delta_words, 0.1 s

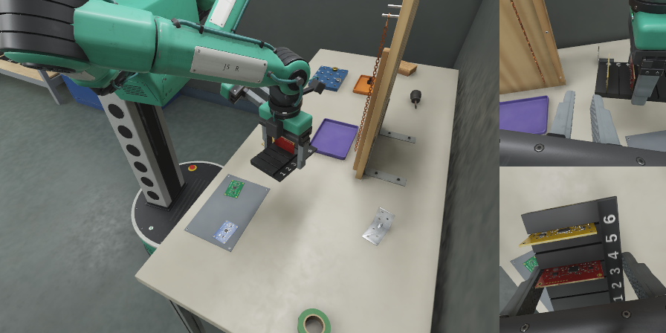R 53 481 527, 1 100 0, 72 -1 -70, 90. L 28 425 657, 77 42 -48, -61 25 -75, 20. Camera 645, -4 70 71, 100 6 0

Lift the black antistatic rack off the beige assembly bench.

R left 1 up 2 away 1 cw 1 close 12 L left 7 down 8 near 16 tipnear 14 cw 4 tipleft 1
